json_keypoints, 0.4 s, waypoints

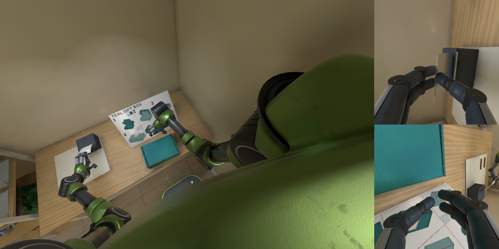R 512 -21 996, 5 64 -76, 7 76 64, 5, tips 0 -12 146, 12 11 147, -12 11 147. L 611 413 972, 96 -15 -23, -23 4 -97, 0, tips 0 6 144, 12 -7 146, -12 -7 146. Base. Camera 89 -31 1810, 39 -24 -89, -52 -86 0
{"right": {"points": [505.1, -98.5, 1087.6, 510.7, -31.1, 987.7, 512.4, -11.8, 1004.0], "thumb": [0.0, -11.6, 145.6], "index": [11.5, 10.9, 146.7], "middle": [-11.5, 10.9, 146.6]}, "left": {"points": [495.2, 431.3, 999.0, 608.3, 413.2, 961.8, 612.8, 412.5, 981.3], "thumb": [0.0, 6.2, 144.2], "index": [11.5, -7.2, 146.0], "middle": [-11.5, -6.8, 146.3]}, "base": [0.0, 0.0, 0.000]}

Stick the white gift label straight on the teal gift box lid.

{"right": {"points": [491.5, -101.8, 1081.7, 497.1, -34.5, 981.7, 498.6, -15.2, 998.0], "thumb": [0.0, -11.7, 145.9], "index": [11.5, 11.0, 146.9], "middle": [-11.5, 10.9, 146.4]}, "left": {"points": [429.4, 342.5, 1016.5, 543.2, 324.1, 981.5, 547.4, 323.3, 1001.6], "thumb": [0.0, -1.1, 140.5], "index": [11.5, -1.5, 143.6], "middle": [-11.5, -0.5, 143.8]}, "base": [0.4, 0.0, 0.000]}
